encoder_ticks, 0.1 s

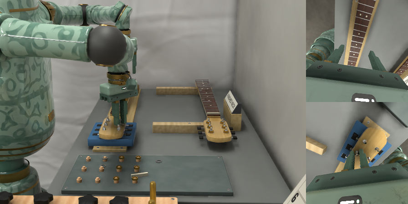R joints 95 14 -104 110 -125 93 -64, 365 -6 54, 1 0 -100, -72 -70 0, 16. L joints 80 76 -71 134 128 -116 6, 343 313 141, 0 0 -100, 100 0 0, 75. Torso joints 339. Base. Camera 502 -1183 469, -3 96 -29, 100 3 -1
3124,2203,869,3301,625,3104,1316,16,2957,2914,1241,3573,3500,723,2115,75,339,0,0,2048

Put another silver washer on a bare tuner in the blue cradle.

3122,2207,867,3300,625,3100,1312,0,2958,2913,1241,3572,3500,722,2115,75,339,0,0,2048
